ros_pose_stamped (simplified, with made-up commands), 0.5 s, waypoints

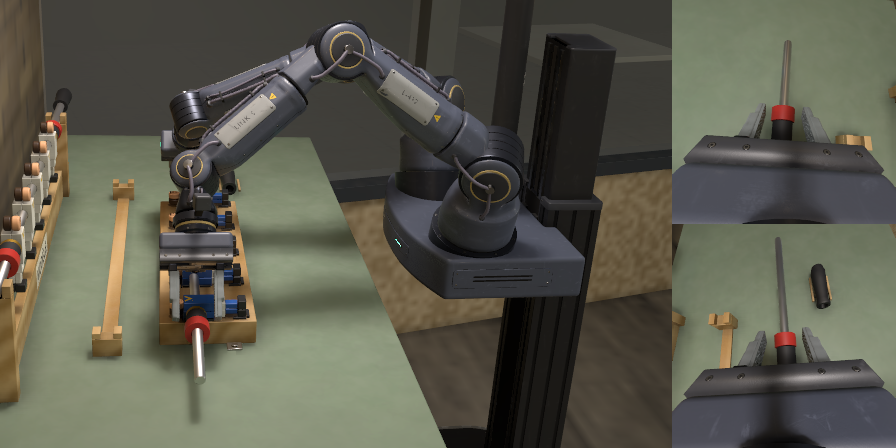R 573 -190 97, -1 -71 -71, -100 2 0, 52. L 580 425 82, 1 69 -72, 100 -1 0, 52. Base. Camera 638 1759 779, -18 -91 -38, -98 17 6
right_pose: {position: {x: 0.5728, y: -0.1902, z: 0.0971}, orientation: {x: 0.648, y: -0.659, z: 0.269, w: 0.271}}
right_gripper: {position: 0.0517}
left_pose: {position: {x: 0.5801, y: 0.4253, z: 0.0824}, orientation: {x: -0.660, y: -0.653, z: -0.265, w: 0.263}}
left_gripper: {position: 0.0517}
base: {forward: 0.0000, left: 0.0000, turn_left: 0.000}

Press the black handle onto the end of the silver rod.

right_pose: {position: {x: 0.5427, y: -0.2460, z: 0.1268}, orientation: {x: 0.670, y: -0.681, z: 0.208, w: 0.208}}
right_gripper: {position: 0.0557}
left_pose: {position: {x: 0.5796, y: 0.4415, z: 0.1425}, orientation: {x: -0.697, y: -0.689, z: -0.140, w: 0.141}}
left_gripper: {position: 0.0318}
base: {forward: 0.0001, left: 0.0000, turn_left: 0.000}
